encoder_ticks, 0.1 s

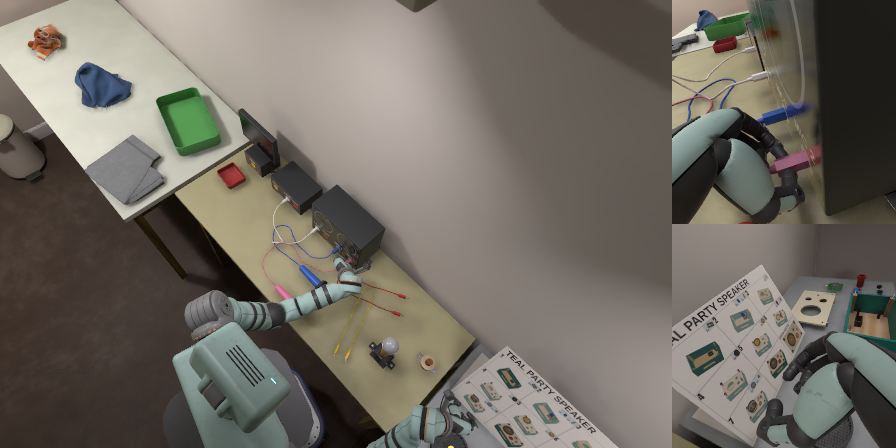R joints 35 12 8 121 40 -136 138, 534 -296 292, 66 30 -69, 26 -95 -17, 13, tips 14 21 90, 14 58 92, 5 36 63. L joints 30 1 0 75 -8 -108 160, 548 311 30, 52 15 -84, 32 -95 4, 2, tips 14 -28 90, 15 -48 91, 5 -38 53. Torso joints 302. Base. Camera 136 -146 1464, 28 39 -88, 86 -50 6
2448,2188,2139,3428,2502,496,3622,13,14,21,90,14,58,92,5,36,63,2385,2058,2054,2900,1954,814,3867,2,14,-28,90,15,-48,91,5,-38,53,302,0,0,2048

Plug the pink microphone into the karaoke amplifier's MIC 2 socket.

2449,2189,2138,3425,2501,498,3622,14,13,21,90,14,58,92,5,36,62,2389,2060,2056,2897,1954,814,3866,3,14,-27,90,15,-49,91,5,-37,53,302,0,0,2048
